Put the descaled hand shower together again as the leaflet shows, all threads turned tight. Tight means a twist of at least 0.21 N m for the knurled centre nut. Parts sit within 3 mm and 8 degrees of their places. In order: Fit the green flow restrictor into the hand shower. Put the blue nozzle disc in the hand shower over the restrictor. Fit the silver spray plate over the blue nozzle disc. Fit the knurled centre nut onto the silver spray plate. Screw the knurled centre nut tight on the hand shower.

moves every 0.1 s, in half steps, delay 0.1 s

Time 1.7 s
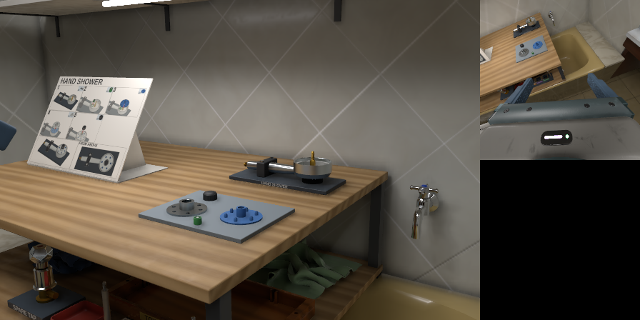C513 R443515355557557559564514425110e355435370

hold
B504500498
B516500491
B531500482
B546499474
B555498469
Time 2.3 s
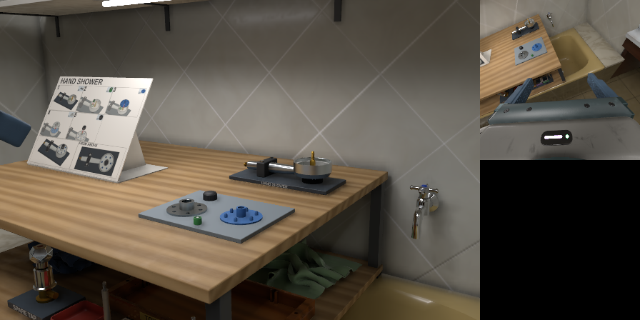C513 R446515360559557558562514423110e358435376

B560498467
R500500500 B559498468
B554499472
B544499477
B530499484
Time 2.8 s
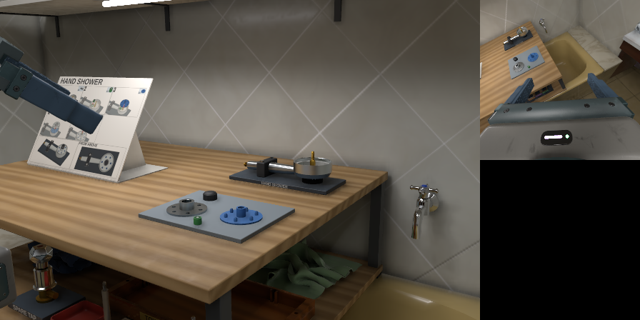C513 R459515377565557550552514416110e374435405

R500500498 B514500492
hold
hold
hold
hold
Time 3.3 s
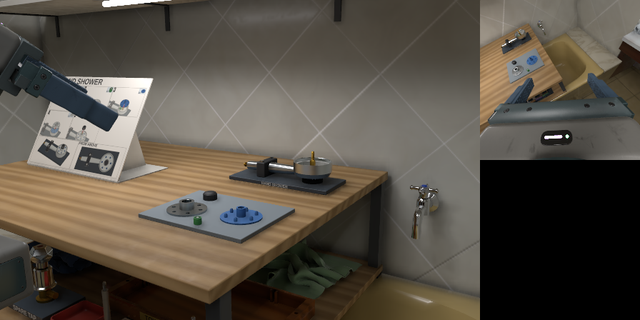C513 R460515378566557549551514415110e376435408

hold
hold
R517504519496498506496
R536510538491496511489
R554516561487492517500
R565520578485490521493
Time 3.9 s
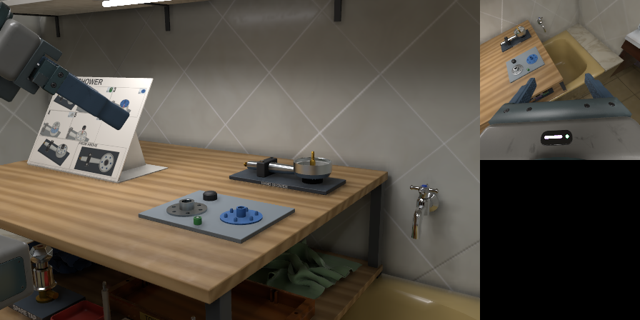C513 R465517384562562548552513416099e376435409

R575522589483490519500
R576522593481492517493
R576522595483492513500
R576520597483492509493
R574520599484492507500
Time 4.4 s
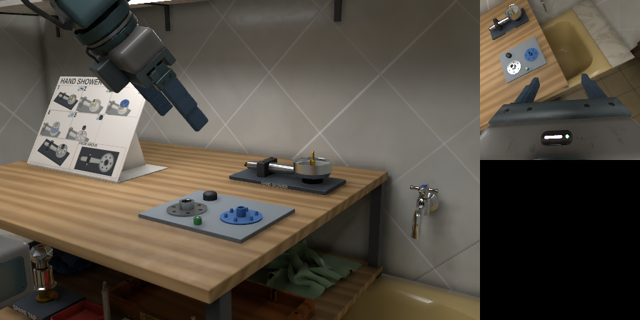C513 R485522406547578542557509419078e387436411

R572518601486492505493
R570516602488492501500
R568518604490492499494
R564518606492494498500
R561518608492494498494
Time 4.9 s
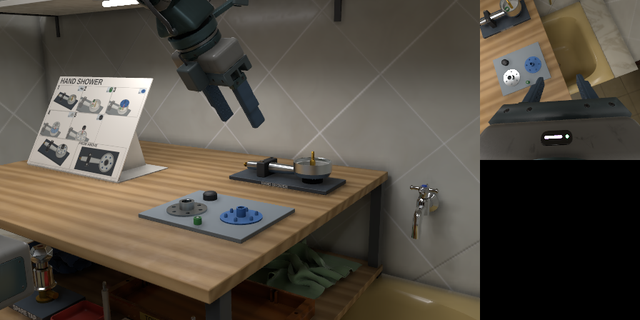C513 R504527433541584535563501422065e403439419

R559516610494492496500
R557516612496492494494
R555516614498494494500
R553516615500494492494
R549516617502494492500e549534543
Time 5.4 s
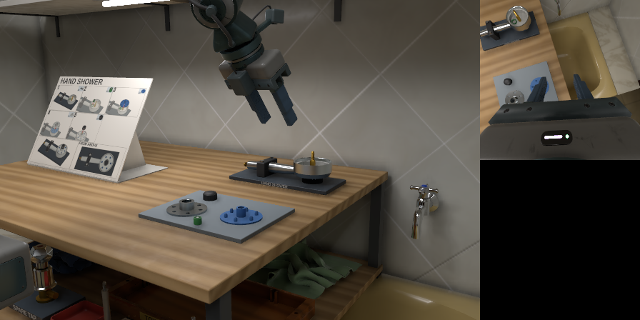C513 R518531459542584534567496426053e415444429

R545516617504494492494
R543514617506494492500
R541514621508494493494
R537514622508494493500
R535514622510494493495
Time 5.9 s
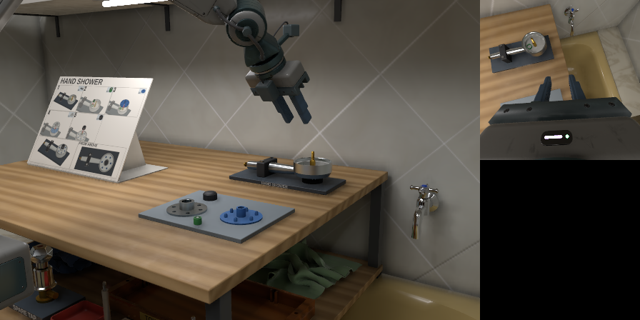C513 R531535490545580539571494430035e427455442

R531514622512494495500
R529512616512496495496
R524510604512496497500
R517510585512496497500
R511518555510498497500
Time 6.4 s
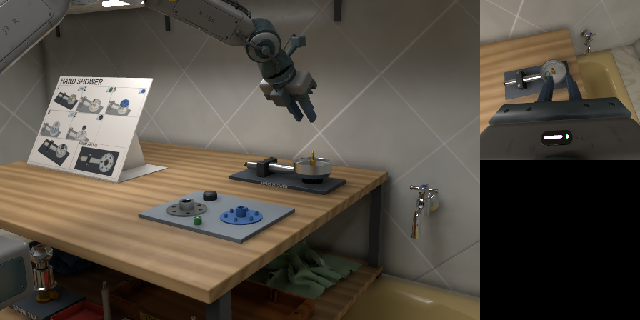C513 R539539521547574548574497433026e436469456

R506526528508500498500
R503528510
R502526502502500500497
R500516498500500498497
R500506498
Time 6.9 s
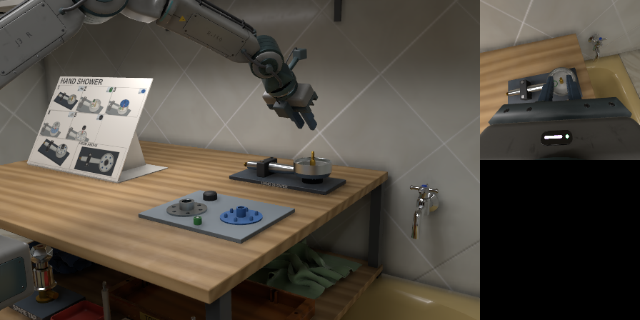C513 R541545529547571553575500433023e440475459

R500500500
hold
hold
hold
R505514508
R511528517500500502500
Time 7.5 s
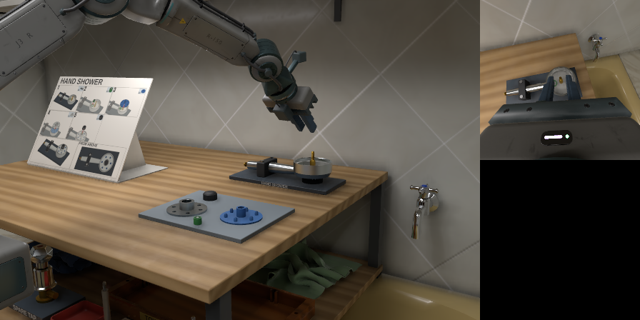C513 R541546529548570553575500433023e440475458

R511536519
R507534512
R504532506
R502534502
R500538500
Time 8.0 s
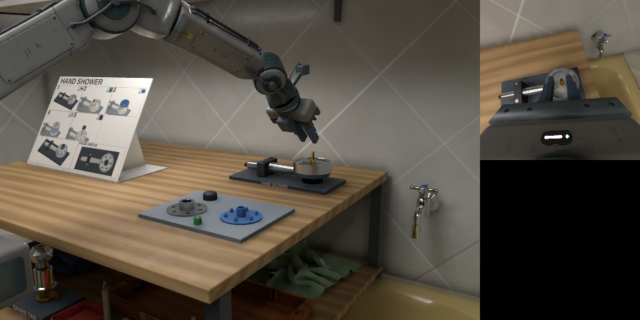C513 R543555533547571553575500434023e444483461

R500540498
R500542500
R498542500
R500534500
R500524500
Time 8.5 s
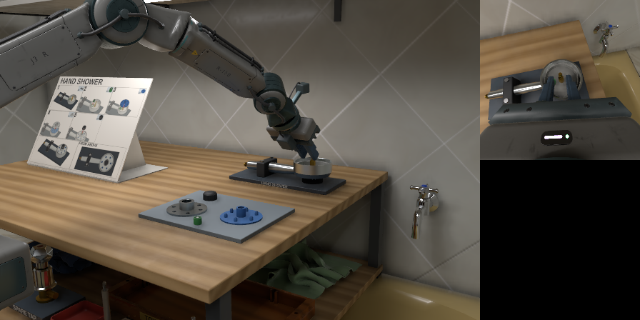C513 R543564533547571553575500434023e447486461

R500514500
hold
hold
hold
R490500497
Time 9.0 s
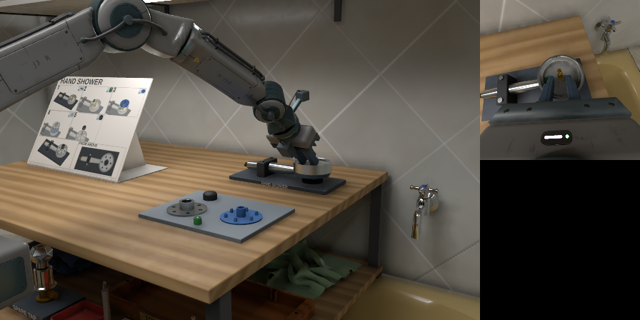C513 R543568533547571553575500434023e448488461

R478500495
R466502494500498500500
R458504491498496502500
R445508489496494504500
R433510486496492506500
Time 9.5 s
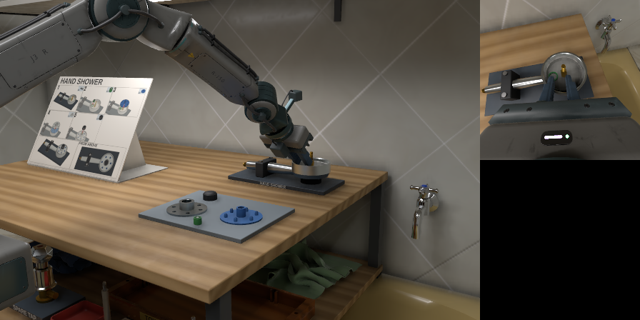C513 R538567531547570553575500434022e447483458

R430510492496490508500
R428510494494490508503
R426510493494490508500
R420512495493488510500
R424512495493486512500
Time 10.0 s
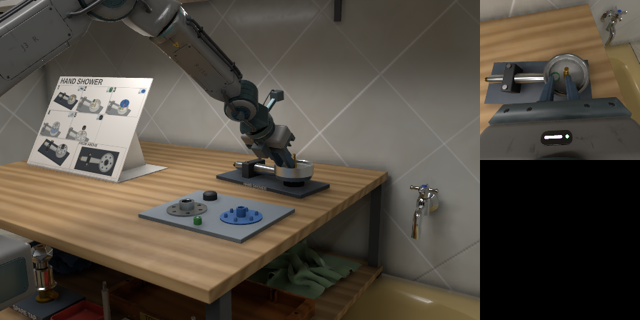C513 R526567528545572552577499436022e443475454

R444514501
R450514503
R456514505496490508500
hold
hold
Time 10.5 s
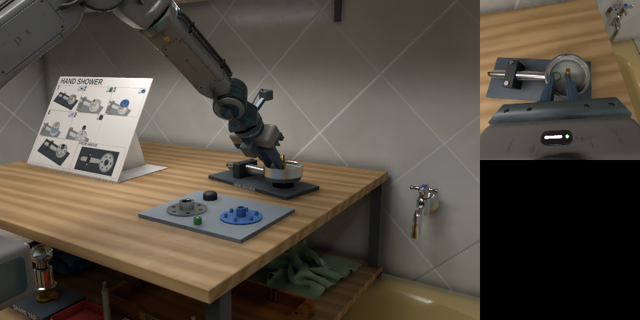C513 R520567526543574552578498437021e441471452

R469514508
hold
hold
R476514497500494506500
R475514484502498504500
R459514483498498506500
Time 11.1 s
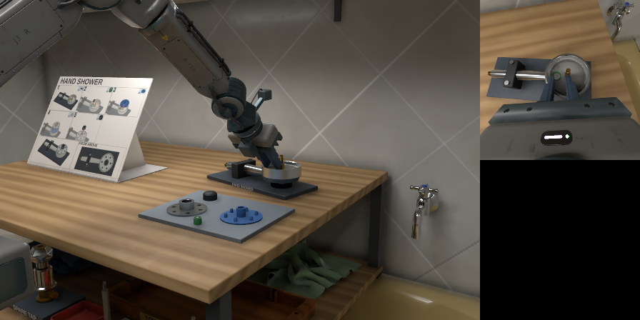C513 R520567526543574552578499437021e441470451

R439516484493494510500
R423516485489492511500
R417516489489490511500
R420520495489490511500
R426522503
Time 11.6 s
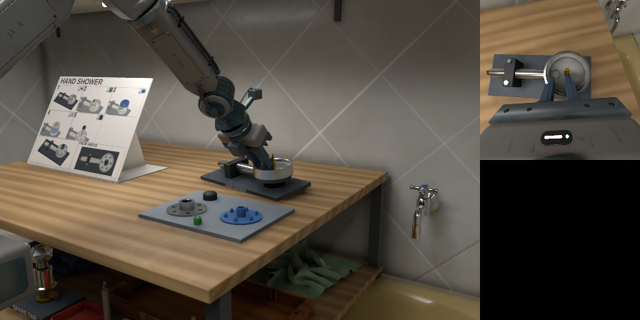C513 R513566523544575550576498435020e437465449

R439524508493488512500
R449522509
hold
hold
hold
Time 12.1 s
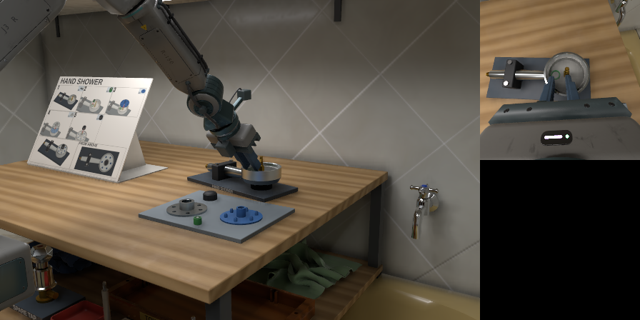C513 R507567522542577549577498436021e434463450

hold
hold
R500510500
R522502495e512512505
R526480496
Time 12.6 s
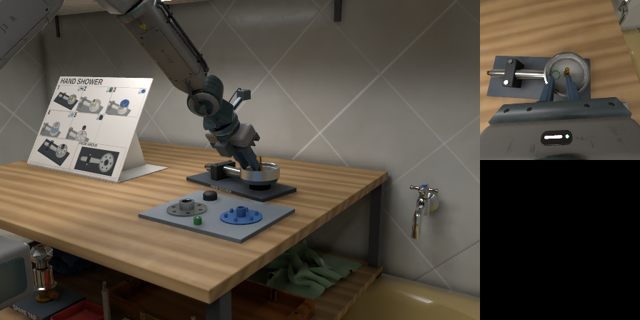C513 R507567522540578549578499437023e434464451

R520452493
R503438490500498500500
R491432475502498498505
R477444445502492498500
R461460413504488498508
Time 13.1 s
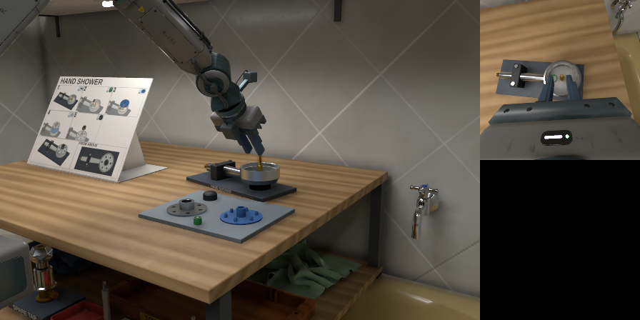C513 R508556520537578550580500440024e429459449

R450472397504486496500
R446480395506484496500
R442486396506482498500e473468392
R443488392506482498500
R441492392506482496500
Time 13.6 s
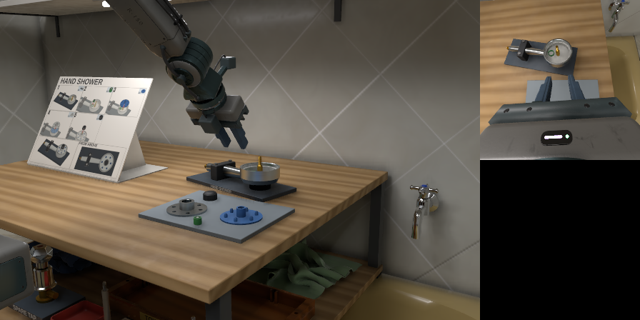C513 R495548492532575558587500451032e421446417

R441498390506482496500
R444502394506482498500
R448508403504484498500
R459516419504488498500
R470524438504490500500
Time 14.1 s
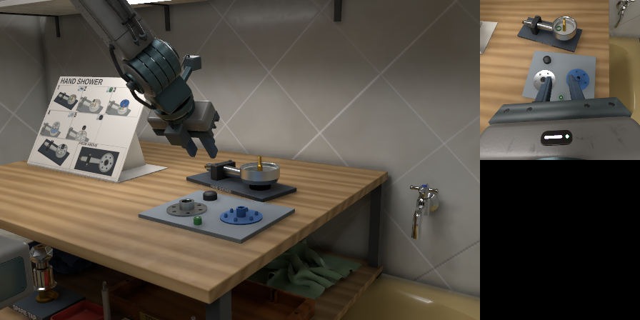C513 R481548468526571565593500464032e411442406

R482528467
R493528488
R498520498
hold
hold
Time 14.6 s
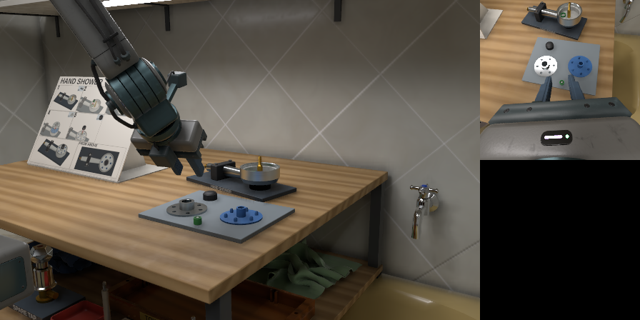C513 R476554459523570568595501468032e413443401

hold
hold
R503516514
R506532526498500500500
R508542527
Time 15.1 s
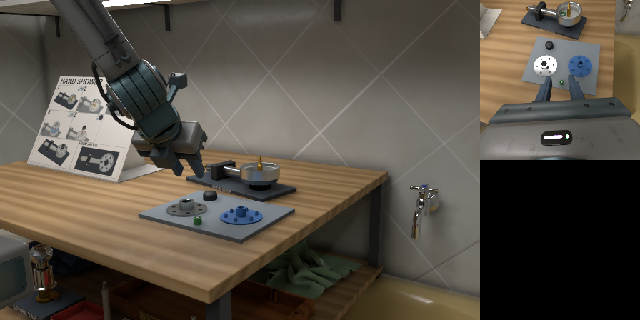C513 R477555460523570568595500468032e415444401

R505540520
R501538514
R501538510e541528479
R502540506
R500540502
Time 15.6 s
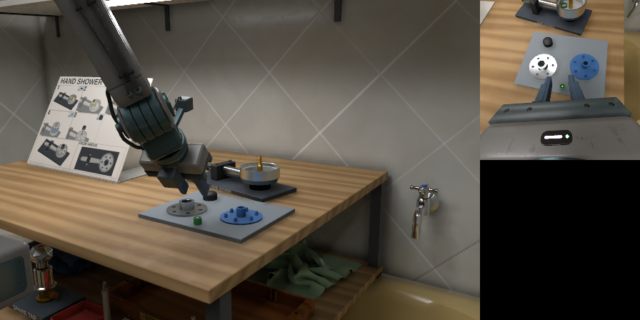C513 R478567466523571567595500468032e429453396

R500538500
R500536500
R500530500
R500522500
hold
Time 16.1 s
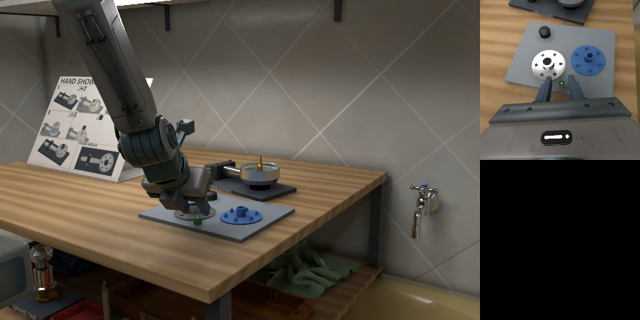C513 R478575466523570567595500468032e435458394

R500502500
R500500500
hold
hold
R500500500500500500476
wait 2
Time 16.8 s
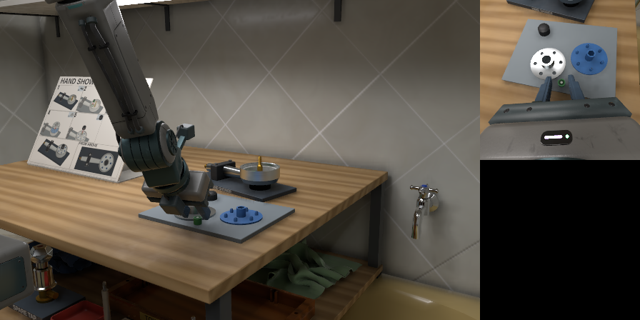C513 R478577466523571567595500468031e436459395

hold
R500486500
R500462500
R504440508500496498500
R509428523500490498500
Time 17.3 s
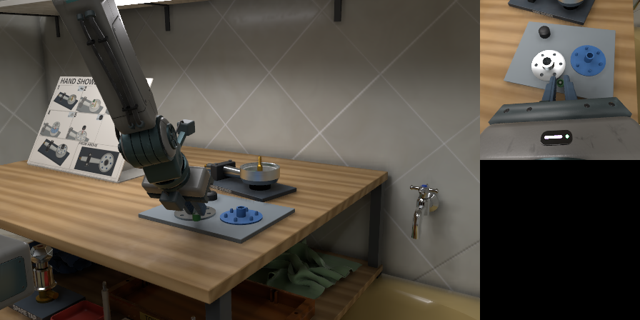C513 R478573466523571567595500468015e433456395

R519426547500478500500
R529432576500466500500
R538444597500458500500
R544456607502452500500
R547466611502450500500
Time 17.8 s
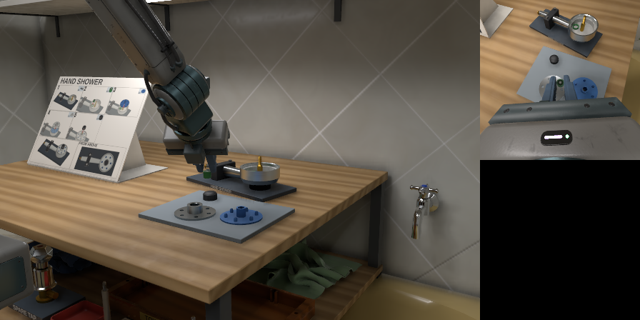C513 R484556480507571570600499490015e429451407

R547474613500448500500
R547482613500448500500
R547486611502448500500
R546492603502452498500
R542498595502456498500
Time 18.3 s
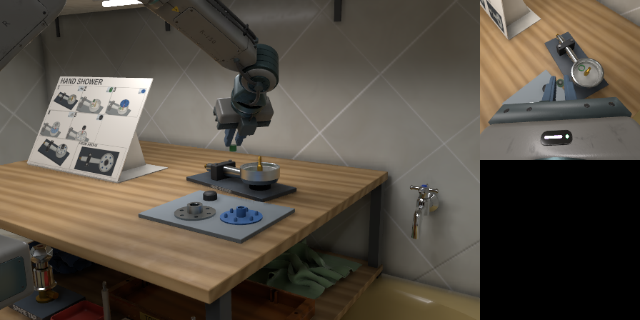C513 R497549509473571565593501537015e448468427

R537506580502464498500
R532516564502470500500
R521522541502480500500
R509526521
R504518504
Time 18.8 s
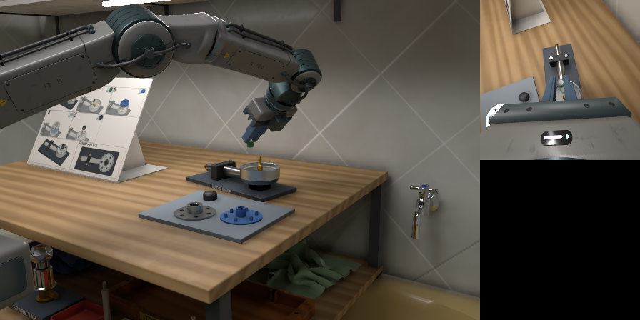C513 R505553528454571554576501564015e460500449

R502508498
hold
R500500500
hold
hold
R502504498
